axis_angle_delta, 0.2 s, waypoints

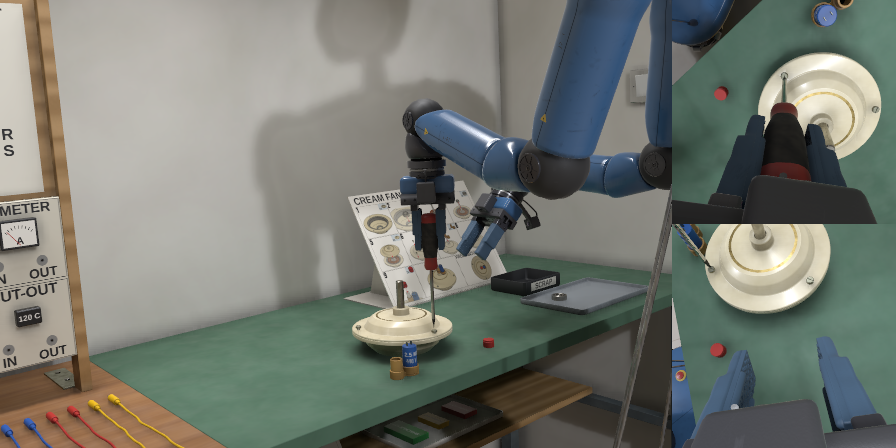R 469 -214 166, 33 58 -74, 87 -50 0, 50. L 470 -9 217, 0 0 -100, 94 35 0, 30. Base. Camera -78 1168 438, 53 -84 -14, -85 -53 -6

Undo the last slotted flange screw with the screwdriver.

right position: 0.0 0.0 0.0; rotation: 0.87 -0.45 0.19 0.1
left position: 0.0 0.0 0.3; rotation: 0.00 0.00 -1.00 25.5; gripper: 0.0
base: 0.0 0.0 0.0
